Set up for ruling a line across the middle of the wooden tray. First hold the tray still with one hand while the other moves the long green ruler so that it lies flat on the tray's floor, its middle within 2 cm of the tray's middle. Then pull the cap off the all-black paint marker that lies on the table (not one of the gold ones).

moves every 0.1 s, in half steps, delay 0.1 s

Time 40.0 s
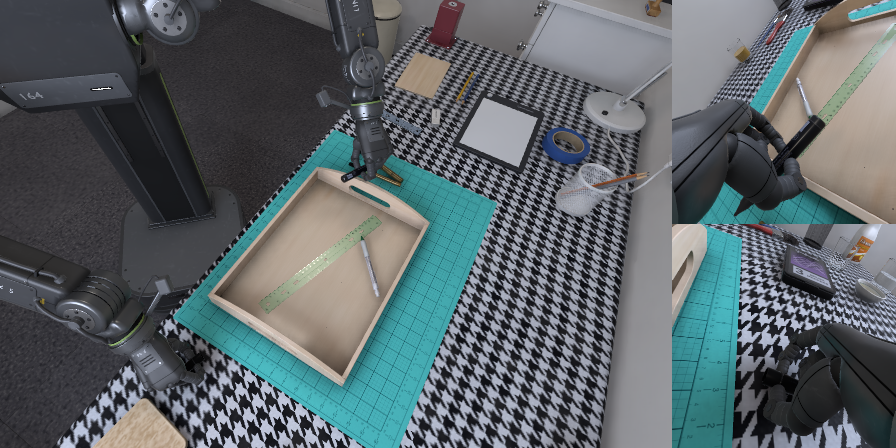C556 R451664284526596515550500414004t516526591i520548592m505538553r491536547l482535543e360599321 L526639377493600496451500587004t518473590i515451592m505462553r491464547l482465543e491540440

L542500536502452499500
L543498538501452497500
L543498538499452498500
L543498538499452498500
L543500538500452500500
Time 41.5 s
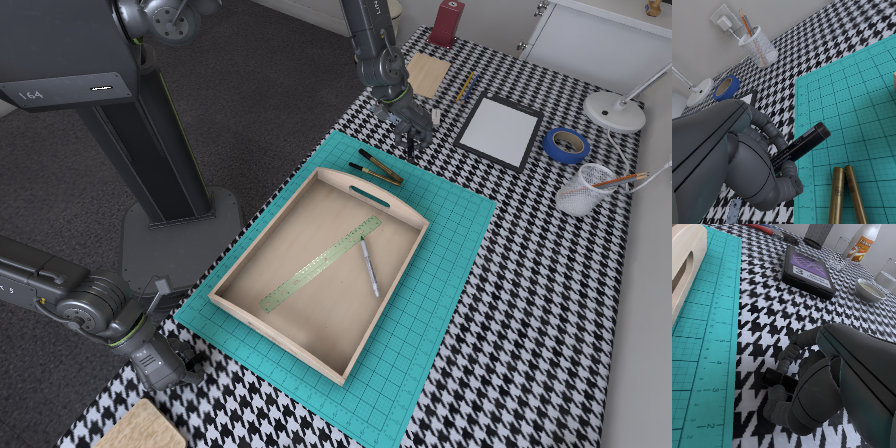C556 R451664284526596515550500414004t516526591i520548592m505538553r491536547l482535543e360599321 L554643399500600492400500500004t515473591i516451592m505462553r491464547l482465543e494539430

L522538521500464500500
L514542516502468499500
L507542510501474497500
Rt504512494 L502542505501478497500t502490495
L499538503499486498500
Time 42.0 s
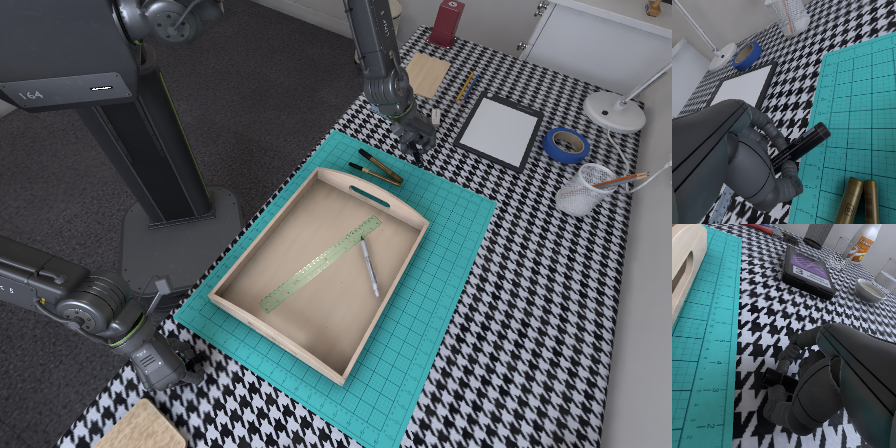C556 R451664284526596515550500414004t516526591i520548592m505538553r491536547l482535543e360599321 L558651402501600493402500478004t515473591i516452592m505462553r491464547l482465543e498546428

L498536501500490500500
L496540502e517536499
L498544501
L498542501
L498534501
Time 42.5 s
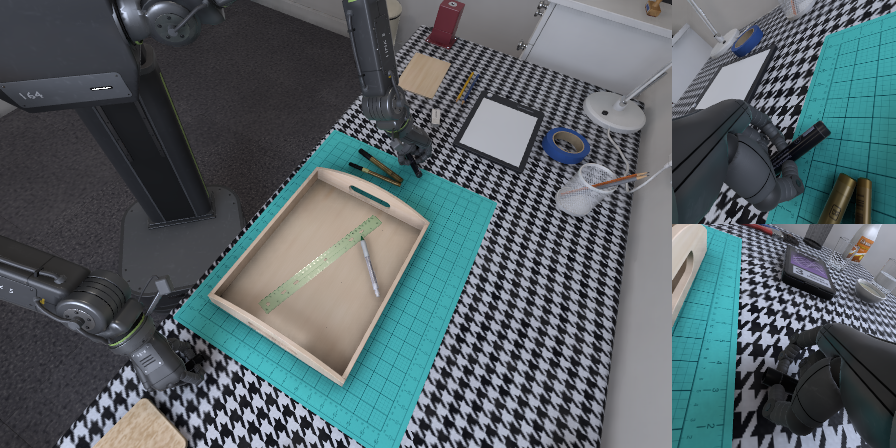C556 R451664284526596515550500414004t517526591i520548592m505538553r491536547l482535543e360599321 L558661402502600493404500473004t516473590i516452592m505462553r491464547l482465543e503556429

L498522501
L496514502
hold
hold
hold
